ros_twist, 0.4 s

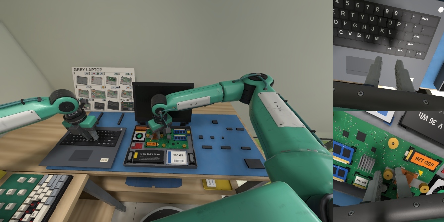R 502 -74 841, 0 -1 -100, -33 94 -1, 25. L 522 255 897, 0 -1 -100, -26 -97 1, 26. Base. Camera 138 -18 1340, 73 -17 -66, -23 -97 0

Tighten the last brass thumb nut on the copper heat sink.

right_twist: {linear: {x: 0.000, y: 0.000, z: 0.002}, angular: {x: -0.01, y: 0.01, z: 2.24}}
right_gripper: {position: 0.025}
left_twist: {linear: {x: 0.000, y: 0.000, z: 0.000}, angular: {x: 0.00, y: 0.00, z: 0.00}}
left_gripper: {position: 0.026}
cmd_vel: {linear: {x: 0.000, y: 0.000}, angular: {z: 0.000}}
